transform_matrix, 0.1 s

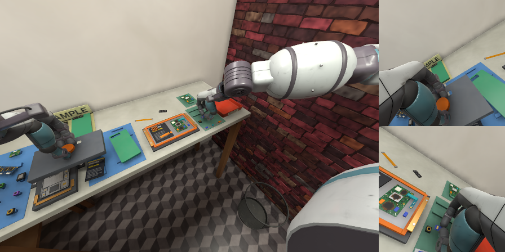R 613 -358 25, 0 1 -100, 100 -6 0, 0, tips 24 47 133, 27 70 135, 9 54 84. L 629 143 118, 2 -3 -100, -100 0 -2, 28, tips 21 -35 154, 34 -83 155, 9 -83 154. Base. Camera 248 -43 429, 60 -38 -70, -53 -85 0
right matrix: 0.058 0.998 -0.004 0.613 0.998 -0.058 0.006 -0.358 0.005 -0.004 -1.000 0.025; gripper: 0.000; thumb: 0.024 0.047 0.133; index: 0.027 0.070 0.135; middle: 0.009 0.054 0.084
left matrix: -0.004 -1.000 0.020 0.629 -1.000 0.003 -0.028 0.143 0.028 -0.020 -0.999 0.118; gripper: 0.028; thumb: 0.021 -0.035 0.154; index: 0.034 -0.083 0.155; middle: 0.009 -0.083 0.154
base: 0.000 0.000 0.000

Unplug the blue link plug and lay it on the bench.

right matrix: 0.058 0.998 -0.002 0.613 0.998 -0.058 -0.003 -0.367 -0.003 -0.002 -1.000 0.009; thumb: 0.024 0.048 0.132; index: 0.027 0.068 0.134; middle: 0.009 0.055 0.083
left matrix: -0.004 -1.000 0.019 0.629 -1.000 0.003 -0.027 0.143 0.027 -0.019 -0.999 0.118; gripper: 0.012; thumb: 0.022 -0.044 0.152; index: 0.033 -0.077 0.153; middle: 0.009 -0.079 0.153
